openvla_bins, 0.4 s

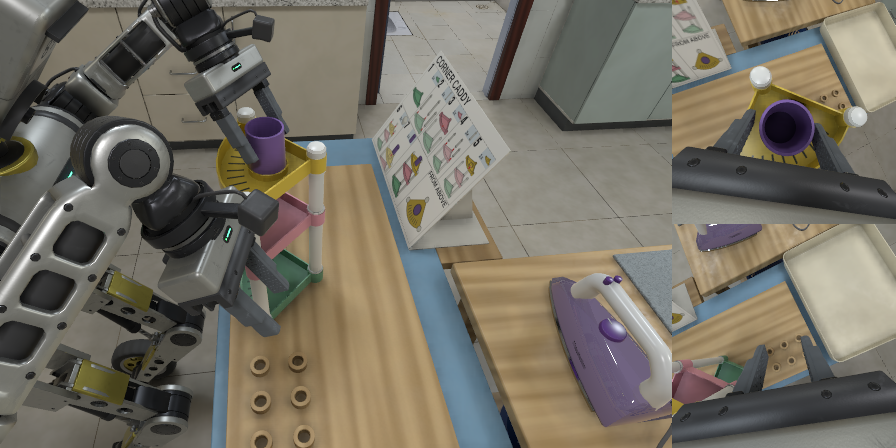R -69 85 456, 46 65 60, -9 71 -70, 44. L -104 -123 630, 43 78 45, -46 62 -64, 72. Camera 726, 4 -69 -72

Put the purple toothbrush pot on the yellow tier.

128 128 128 128 128 128 102 109 83 109 128 128 128 168
